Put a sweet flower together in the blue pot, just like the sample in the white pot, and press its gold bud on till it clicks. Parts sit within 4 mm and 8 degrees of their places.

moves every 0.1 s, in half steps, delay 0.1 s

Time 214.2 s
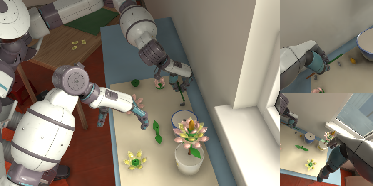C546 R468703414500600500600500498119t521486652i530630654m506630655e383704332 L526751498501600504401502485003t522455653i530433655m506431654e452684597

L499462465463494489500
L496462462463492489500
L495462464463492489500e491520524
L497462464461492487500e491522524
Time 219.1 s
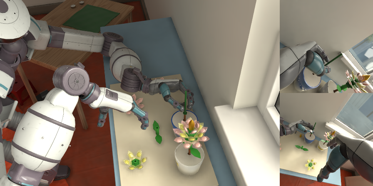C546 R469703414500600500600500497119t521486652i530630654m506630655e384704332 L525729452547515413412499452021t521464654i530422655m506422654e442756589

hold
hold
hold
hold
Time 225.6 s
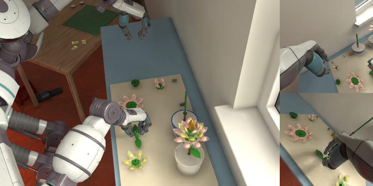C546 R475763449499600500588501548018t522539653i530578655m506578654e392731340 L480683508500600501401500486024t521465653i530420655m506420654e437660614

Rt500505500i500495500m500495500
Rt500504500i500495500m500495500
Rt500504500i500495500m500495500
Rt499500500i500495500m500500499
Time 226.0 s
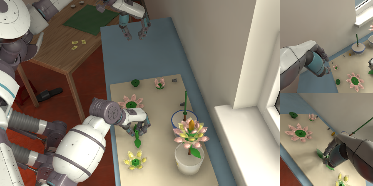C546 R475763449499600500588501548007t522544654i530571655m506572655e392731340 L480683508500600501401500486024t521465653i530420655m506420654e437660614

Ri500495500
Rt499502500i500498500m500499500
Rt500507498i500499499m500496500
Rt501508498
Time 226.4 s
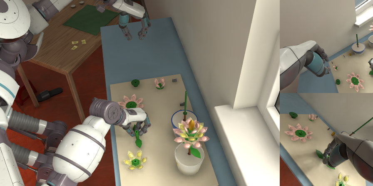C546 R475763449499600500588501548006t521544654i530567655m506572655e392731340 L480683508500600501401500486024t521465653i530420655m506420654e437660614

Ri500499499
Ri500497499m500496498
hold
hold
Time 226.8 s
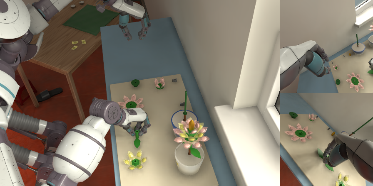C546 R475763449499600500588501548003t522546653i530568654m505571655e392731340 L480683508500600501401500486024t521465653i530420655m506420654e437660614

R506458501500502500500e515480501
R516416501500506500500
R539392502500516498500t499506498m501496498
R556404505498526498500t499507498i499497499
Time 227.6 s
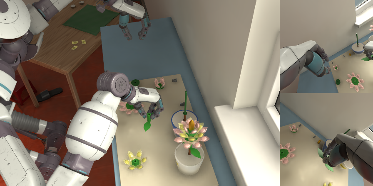C546 R491735450500600499597500526003t522546653i529567654m506571655e410723349 L481683508500600501401500486024t521465653i530420655m506420654e437660614

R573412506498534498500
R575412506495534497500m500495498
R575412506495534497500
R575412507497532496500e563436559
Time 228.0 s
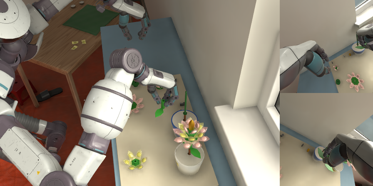C546 R506717451500600498600500502002t522546653i530567654m505571655e425715360 L480683508500600501401500486024t521465653i530420655m506420654e437660614

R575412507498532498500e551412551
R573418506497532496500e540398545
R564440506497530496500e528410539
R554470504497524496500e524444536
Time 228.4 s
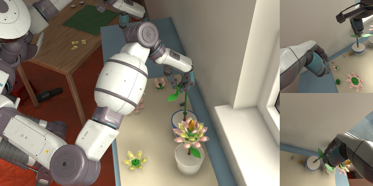C546 R520701452500600497598499480002t522546653i530567654m505571655e436699371 L480683508500600501401500486024t521465653i530420655m506420654e437660614

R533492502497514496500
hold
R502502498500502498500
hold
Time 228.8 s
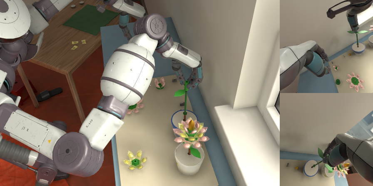C546 R526698453501600496596498472002t522546653i530567654m505571655e439692376 L481684508500600501401500486024t521465653i530420655m506420654e437660614

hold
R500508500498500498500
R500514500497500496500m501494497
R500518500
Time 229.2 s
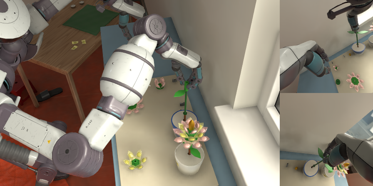C546 R526699452501600495596497471002t522546653i530567654m505571655e439692376 L480683508500600501401500486024t521465653i530420655m506420654e437660614

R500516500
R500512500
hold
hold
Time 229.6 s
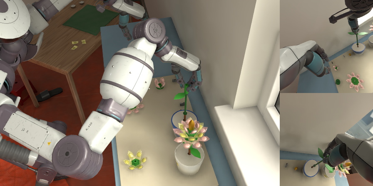C546 R526702452502600494596496471002t522546653i530567654m505571655e439694375 L480683508500600501401500486024t521465653i530420655m506420654e437660614

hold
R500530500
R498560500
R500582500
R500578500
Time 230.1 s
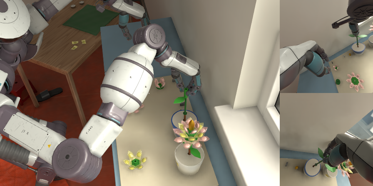C546 R525710452503600494596496472002t522546653i530567654m505571655e438697374 L480683508500600501401500486024t521465653i530420655m506420654e437660614

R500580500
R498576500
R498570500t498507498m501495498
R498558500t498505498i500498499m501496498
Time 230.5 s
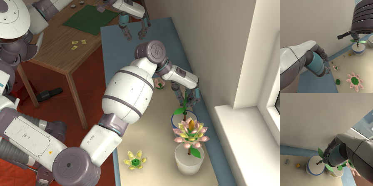C546 R525725452502600494596496472002t522546653i530567654m505571655e436704372 L480683508500600501401500486024t521465653i530420655m506420654e437660614

R500536500t499502500i500499500m500499500
Rt501500500i500501500m499500500
Rt501500500m500501500
Rt500499500i500501500
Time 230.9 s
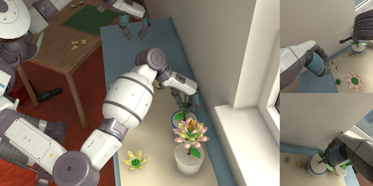C546 R525731453503600494596496472004t523545654i530567654m505572655e435708371 L480683508500600501401500486024t521465653i530420655m506420654e437660614

Ri500502500m500501500
Rt500497500i500504500m500503500
Rt499493499i500509500m500507499
Rt499495499i500509500
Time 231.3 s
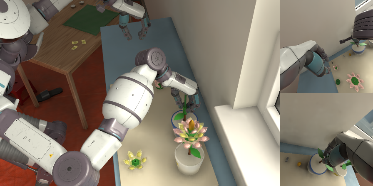C546 R525731452502600495596496472009t522543654i530571654m505574655e435708371 L480683508500600501401500486024t521465653i530420655m506420654e437660614

Rt499497500i500505501m500502500
hold
hold
hold
hold
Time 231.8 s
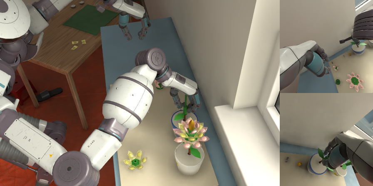C546 R525731452502600495596496472019t521539653i530577655m505578655e435708371 L480683508500600501401500486024t521465653i530420655m506420654e437660614

R500458500 L498540509500502500500t500502500i500498500m500498500
R500416500 L493582518500506500500t500506500i500494500m500494500e493544536
R501388504 L491610526500508500500t500509500i500491500m500491500e489558547
R499394504 L489606529500508500500t500510500i500490500m500490500e487556545
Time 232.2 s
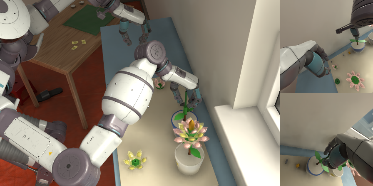C546 R525721452503600495596496471019t521539653i530577655m505578655e436704371 L480694510500600501401500488032t521468654i530416655m506416654e436664616

R499394496 L491604526500506500500t500508500i500492500m500492500
R494402481 L491604524500506500500
R484428452500500502500 L490606522498506500500i500498499
R473456424502500502500 L491606524498508500500e478558541
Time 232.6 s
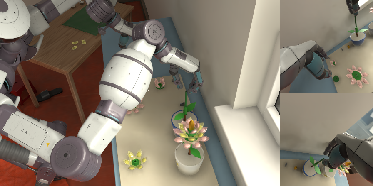C546 R525701450502600495596496471019t521539653i530577655m505578655e438694374 L478715515500600501400500493050t521477653i530406655m506406654e434676625

R466480403505500503500 L491604524500508500500e477552537
R461492398 L490604522500508500500e476554535
R463494397505500503500 L490604522500506500500e478558533
R464496401 L491606524500506500500e476558533
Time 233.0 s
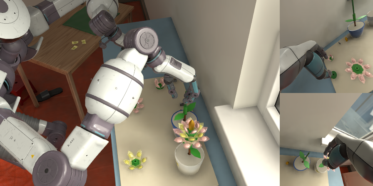C546 R518696431501600497596498472019t521539653i530577655m505578655e428693362 L476736520500600501400500498051t521478654i530406654m506406654e430687632

R464492401505500503500 L491604526500506500500e474556532
R465494407 L491598524500506500500e474548525
R477496437 L493564516498504500500
hold
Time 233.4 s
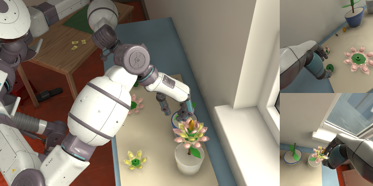C546 R511695413500600499596500472019t521539653i530577655m505578655e415695350 L474756525500600501400500502051t521478654i530406654m506406654e425698638

R500502500500500502500
hold
hold
L502514498502500500500
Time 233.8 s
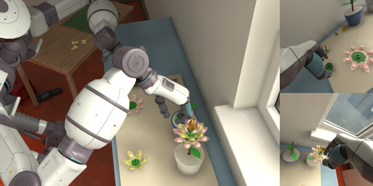C546 R511695412499600500596501472019t521539653i530577655m505578655e412695348 L474757525500600500400500503051t521478654i530406654m506406654e423700639

L502526500
L502536500
L502534502
R500500500 L500522500
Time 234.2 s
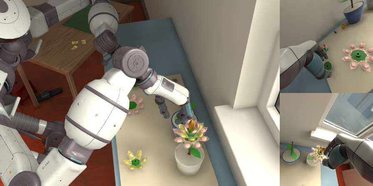C546 R511695411499600500596501472019t521539653i530577655m505578655e413695348 L475762525500600501400500503051t521478654i530406654m506406654e424702639

hold
hold
Lt500497500i500501500m500502500
Lt500494500i500504500m500505500
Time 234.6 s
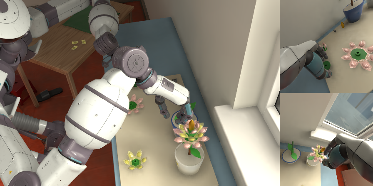C546 R511695411499600500596501472019t521539653i530577655m505578655e413695348 L474764525500600501400500503051t521478654i530406654m506406654e424704639

L500502500t500494500m500505500
Lt500495500i500504500m500505500
Lt500495500i500504500m500505500
Lt500495500i500504500m500505500
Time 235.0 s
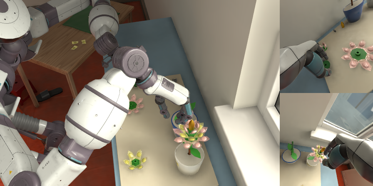C546 R511695411499600500596501472019t521539653i530577655m505578655e413695348 L474764525500600501400500503039t522471654i530411654m506412654e424704639

Lt500500499i500504501m500501500
Li500504501
Lt500501500i500505500
Li500507499
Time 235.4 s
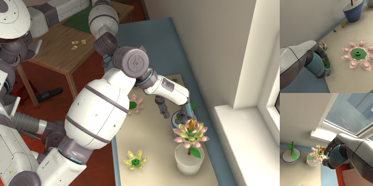C546 R511695411499600500596501472019t521539653i530577655m505578655e413695348 L474764525500600501400500503036t522471653i530415655m506413655e424704639

Lt500498500i500503499m500501500
Lt501493498i499503499m500502499
Lt501491498m500502499
Li500504499m500503499
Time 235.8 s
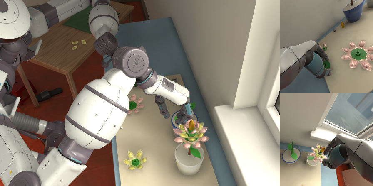C546 R511695411499600500596501472019t521539653i530577655m505578655e413695348 L474764525500600501400500503034t522471653i530417655m506414654e424704639

Li500505499
Lt500494499
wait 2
L506456491500502500500e507472495
L514414479500506500500e514452489
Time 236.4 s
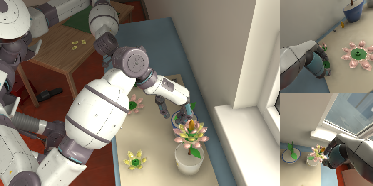C546 R511695411499600500596501472019t521539653i530577655m505578655e413695348 L474764525500600501400500503034t522470653i530418655m506415654e424704639

L531398453500514500500t500493499m500502500e534446465
L544420432500520502500e547460450
L555430418500524502500e555462438
L557434415500526500500
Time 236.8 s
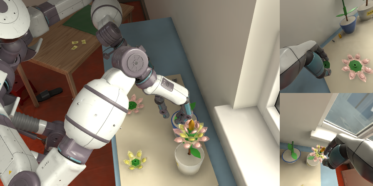C546 R510695411499600500596501472019t521539653i530577655m505578655e413695348 L481746515499600501401499513034t521470653i530418655m506415655e430695633

L555432416500526498500
L553434416500526498500
L555432416500524500500e544464432
L555434418500524500500
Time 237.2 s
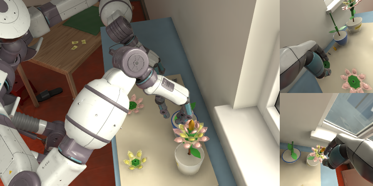C546 R511695411499600500596501472019t521539653i530577655m505578655e413695348 L492733498500600502405499531034t521470653i530418655m506415655e440689620

L555432416500524498500
L555434416500526498500
L555434416498526498500e534476424
L555434418498524498500e531474420
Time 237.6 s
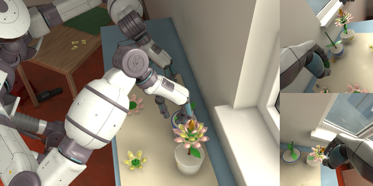C546 R511695411499600500596501472019t521539653i530577655m505578655e413695348 L503719481500600503412498547034t521470653i530418655m506415655e449682604

L555434418500524498500e530474415
L555434418500524498500e529476409
L555434416500524498500e526478407
L555436418498524498500e520476404
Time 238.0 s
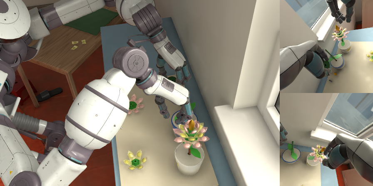C546 R511695411499600500596501472019t521539653i530577655m505578655e413695348 L515706464500600503421498562034t521470653i530418655m506415655e455677587

L548460425500522498500
L541484439500518498500
L526502464500512498500
L512504487
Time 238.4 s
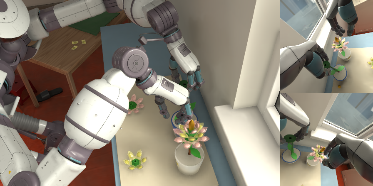C546 R511695411499600500596501472019t521539653i530577655m505578655e412694348 L524699450500600503431498572034t521470653i530418655m506415655e459674568

hold
hold
hold
L500506500497500496500
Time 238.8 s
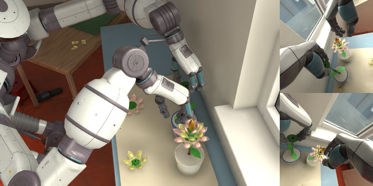C546 R511695412499600500596501472019t521539653i530577655m505578655e412694348 L524699450501600503432499573034t521470653i530418655m506415655e459675567

L498512502495500495500
L499516504
L498516502
L500512498
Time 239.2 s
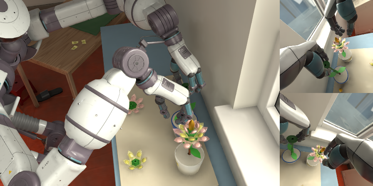C546 R511695411499600500596501472019t521539653i530577655m505578655e412694348 L524701450503600501432502573034t521470653i530418655m506415655e459677569

hold
hold
hold
hold
L500526502
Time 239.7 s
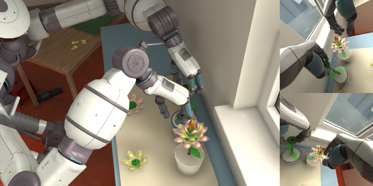C546 R511695411499600500596501472019t521539653i530577655m505578655e412694348 L524702450503600501432502573034t521470653i530418655m506415655e460678569

L500556502e502522512
L500576502
L500572502
L500564500
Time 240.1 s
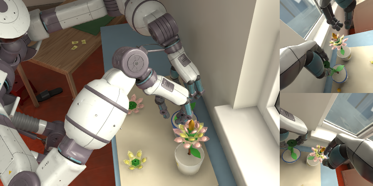C546 R511695411499600500596501472019t521539653i530577655m505578655e412695348 L524711450503600501432502573034t521470653i530418655m506415655e460682571

L500552500t501494499i500503499
L498532498t500498500i500501500m500501500
Lt500501500i500499500m500499500
L500500500
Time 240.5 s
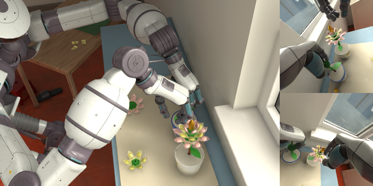C546 R511695411499600500596501472019t521539653i530577655m505578655e412695348 L524722450503600501432502573034t521471653i530417655m506415655e461688573

Lt500501500i500499500m500499500
Lt500501500i500499500m500499500
Lt500503500i500497500m500497500
Lt500505500i500494500m500495500
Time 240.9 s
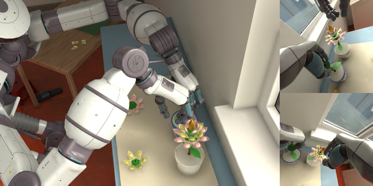C546 R511695411499600500596501472019t521539653i530577655m505578655e412695348 L524722450503600501432502573038t521472653i530416655m506413655e461688573

Lt500503500i500494500
Lt500501500
hold
hold
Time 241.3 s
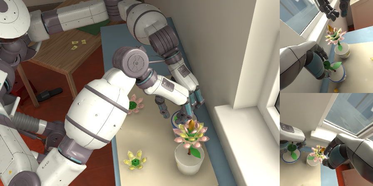C546 R511695411499600500596501472019t521539653i530577655m505578655e412695348 L524722450503600501432502573046t521476653i530409655m506408655e461688573

hold
hold
hold
hold
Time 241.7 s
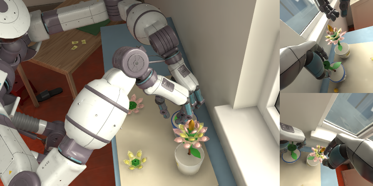C546 R511695411499600500596501472019t521539653i530577655m505578655e412695348 L524722450503600501432502573046t521476653i530409655m506408655e461688573

hold
L500454500t501501500i500498500m500499500e497472496
L500408500t501504500i500495500m500496500e494446491
L492376502t500508500i500492500m500492500e493432485
L478394504500502500500t500510500i500490500m500490500e491444496
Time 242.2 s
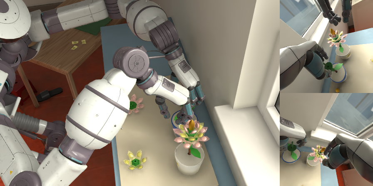C546 R511695411499600500596501472019t521539653i530577655m505578655e413695348 L525713450503600500432502573049t521477653i530407655m505407655e460683572

L449454512500508498500t500511500i500489500m500489500
L425526523502514498500t500511500i500489500m500489500
L412570528500516500500t500511500i500490500m500490500
L408576529500516502500t500511500i500490500m500490500e489542569
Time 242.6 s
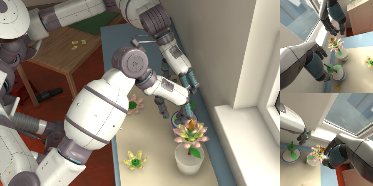C546 R510695411499600500596501472019t521539653i530577655m505578655e412695348 L515703452505600501436503576076t521490653i530393655m505393655e458678576

L408576531500516502500t500511500i500490500m500489500e487542568
L411578534500516500500t500512500i500489500m500489500e485544566
L417580545500516500500t500509500i500492500m500491500e480550573
L423582556500516502500i500495500e474546576
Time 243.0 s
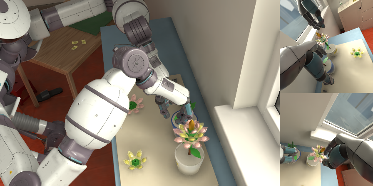C546 R511695411499600500596501472019t521539653i530577655m505578655e413695348 L497717458506600500444503583105t521505653i530379655m505379655e456686590

L432582567500516502500
L439580571500516502500m500499499
L446580578500516502500
L453576581500516502500
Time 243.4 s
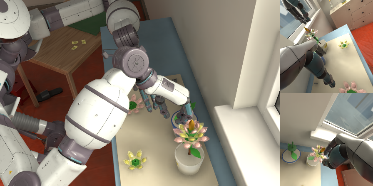C546 R511695411499600500596501472019t521539653i530577655m505578655e412695348 L483733470506600499454503588114t521509653i530375655m505374655e450696605

L456578584500516502500e445542584
L459580580500514500500e443538581
L468582564500512500500e451540561
L478576543500508502500e465538540
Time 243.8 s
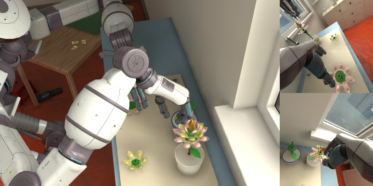C546 R511695411499600500596501472019t521539653i530577655m505578655e413695348 L474749486507600499463504593114t521509653i530375655m505374654e439705623

L490550520
L497522507
L500502500
hold
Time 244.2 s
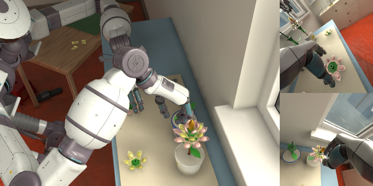C546 R511695411499600500596501472019t521539653i530577655m505578655e413695348 L471759492506600498467504594114t521509653i530375655m505374654e434711628

hold
L500514500502502500500
L500528498
L500536498
